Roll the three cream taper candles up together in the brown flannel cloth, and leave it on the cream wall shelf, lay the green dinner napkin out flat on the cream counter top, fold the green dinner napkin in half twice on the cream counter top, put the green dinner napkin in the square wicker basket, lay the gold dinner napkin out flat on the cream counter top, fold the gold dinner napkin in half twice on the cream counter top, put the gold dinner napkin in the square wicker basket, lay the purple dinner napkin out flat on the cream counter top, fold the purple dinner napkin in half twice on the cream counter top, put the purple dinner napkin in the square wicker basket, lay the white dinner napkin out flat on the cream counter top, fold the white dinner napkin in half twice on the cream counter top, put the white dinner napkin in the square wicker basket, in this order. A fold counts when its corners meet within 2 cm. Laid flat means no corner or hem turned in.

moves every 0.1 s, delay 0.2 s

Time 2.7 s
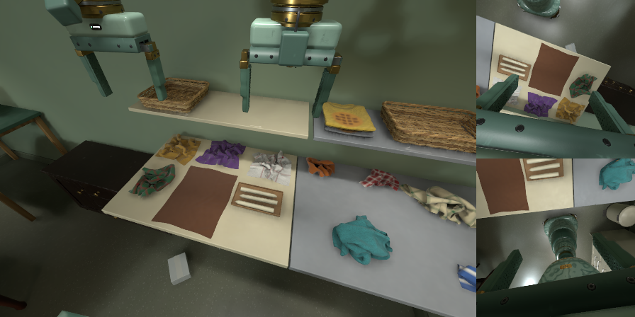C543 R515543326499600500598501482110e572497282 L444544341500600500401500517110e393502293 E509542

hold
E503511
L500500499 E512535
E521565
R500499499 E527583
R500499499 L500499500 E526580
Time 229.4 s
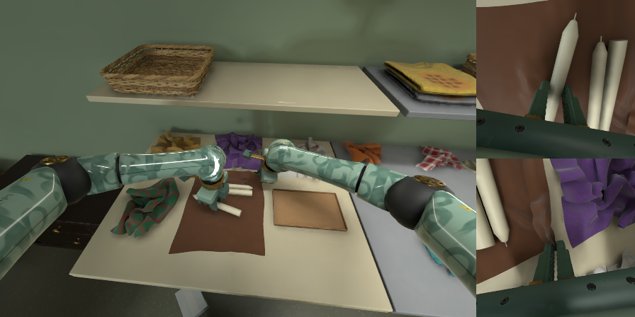C546 R519644368484588544509456590006e575575292 L478646333500600500538500592022e413574306 E506546

L509499506501490500500
L509499505500490500500
L508499505500491500500
L505499505500492500500
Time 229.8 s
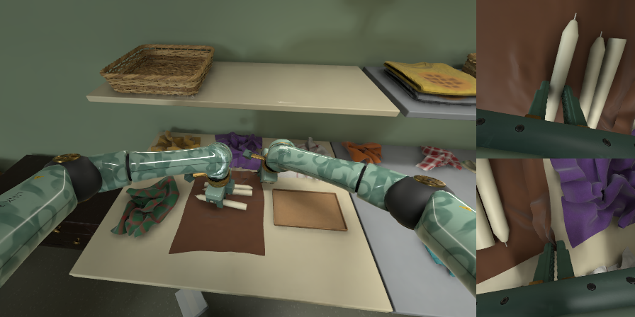C546 R519644368484588544509456590006e575575292 L482646336500600500524500597022e418574307 E506546

L503500504500494499500
L502501503500497499500
L501503503
L501505503
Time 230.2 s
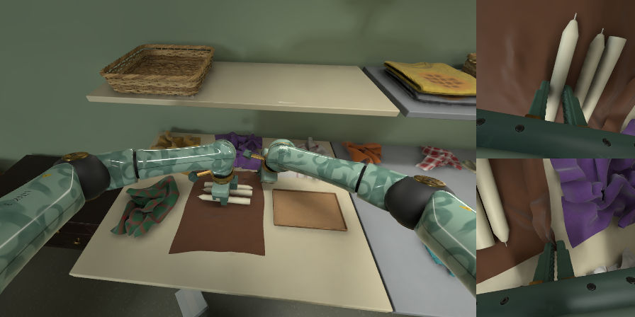C546 R519644368484588544509456590006e575575292 L484646338500600500512500599022e421574308 E506546

L500506502
L500505501
L500503501
hold
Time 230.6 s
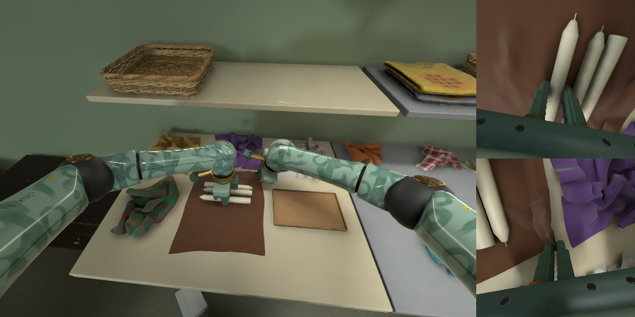C546 R519644368484588544509456590006e575575292 L484648339500600500511500599022e422575307 E506546

L500500500
hold
hold
L500499499500499501510
L500499499500499501507
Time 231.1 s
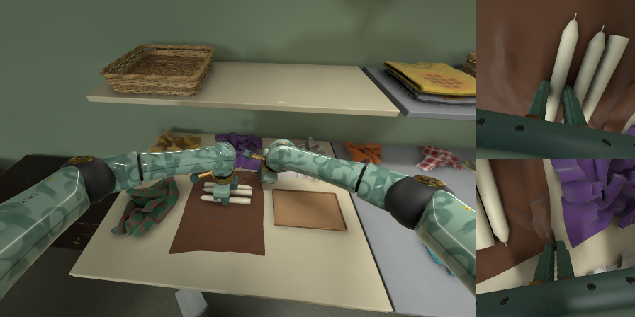C546 R519644368484588544509456590006e575575292 L484649340500600500511500599022e423576307 E506546

L500500500500500500500
L500500500
hold
hold
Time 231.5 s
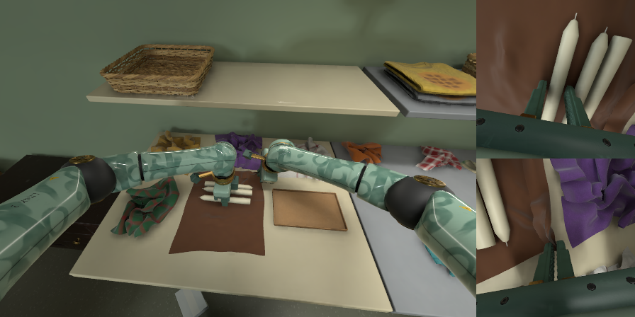C546 R519644368484588544509456590006e575575292 L484649340500600500511500599029e423575307 E506546

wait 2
L500495500
L499491500
L499486499
L498483499
L497483500
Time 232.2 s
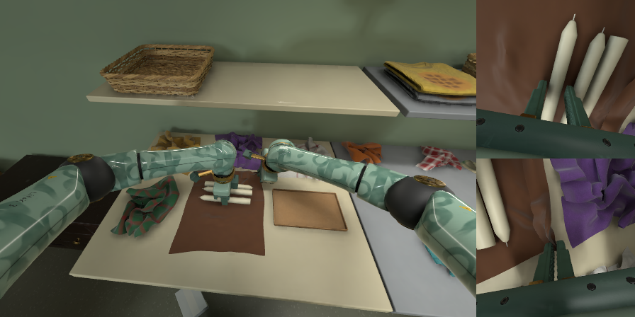C546 R519644368484588544509456590006e575575292 L484647340500600500511500599029e423574308 E506546

L497485501
L498490501501497500500
L497494502501494499500
L496496503501491498500
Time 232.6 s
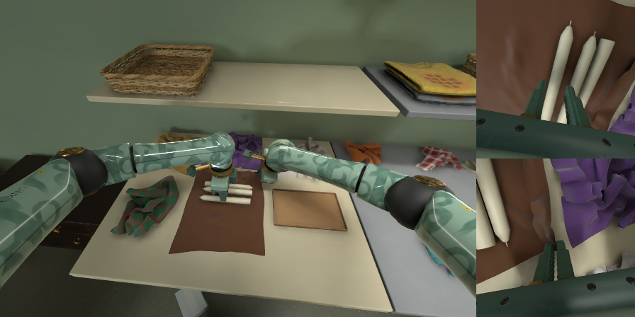C546 R519644368484588544509456590006e575575292 L483641340500600500510500599029e420571309 E506546

L495496504501489498503
L494497505502488498500
L493497506502487497500
L491497507502485497500
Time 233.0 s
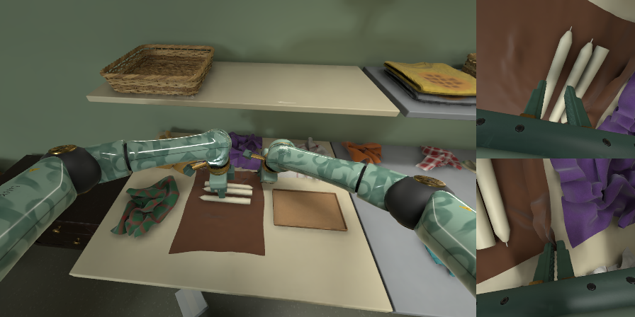C546 R519644368484588544509456590006e575575292 L482638342502600502498498600032e418570309 E506546

L491497508502484497500
L491497510503484497500
L491497510503484497500
L489497510503483496500
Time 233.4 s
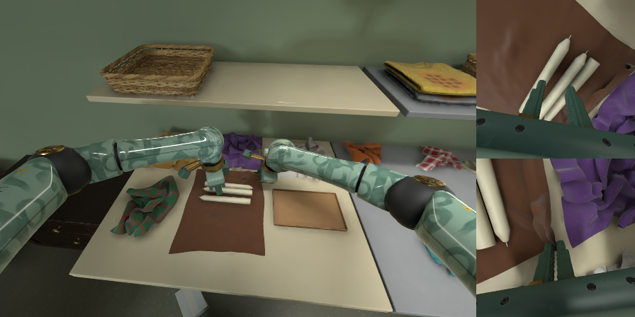C546 R519644368484588544509456590006e575575292 L478637345505600506476495597032e413569308 E506546

L488497511503482496503
L489498511503481496500
L489498512503482497500
L489497512503482497500
